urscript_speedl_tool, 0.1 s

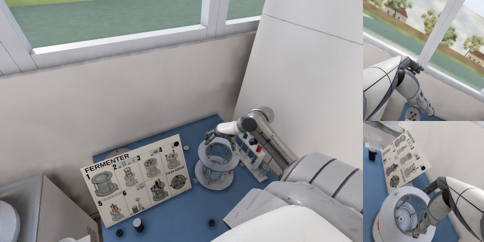R 177 629 488, -2 100 1, -93 -2 37, 104, tips 9 -10 133, 25 113 135, 7 113 135, -11 44 72. L -406 112 204, 51 45 73, 80 7 -60, 104, tips 9 10 133, 25 -112 135, 6 -113 135, -11 -113 131. Base. Head -38 44. Camera 1624, 0 70 72, 100 0 0

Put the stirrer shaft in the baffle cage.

speedl(in_tool([-0.051, -0.186, -0.043, 0.01, -0.01, 0.35]), a=5) # right
rq_move(22) # right
set_thumb([0.005, 0.032, -0.004]) # right
set_index([0.000, -0.033, -0.004]) # right
set_middle([0.000, -0.039, 0.000]) # right
set_ring([0.000, 0.000, 0.000]) # right
speedl(in_tool([0.000, 0.000, 0.000, 0.00, 0.00, 0.00]), a=5) # left
rq_move(0) # left
set_thumb([0.000, 0.000, 0.000]) # left
set_index([0.000, 0.000, 0.000]) # left
set_middle([0.000, 0.000, 0.000]) # left
set_ring([0.000, 0.000, 0.000]) # left
set_base([0.000, 0.000, 0.00])
set_head([0.00, 0.00])
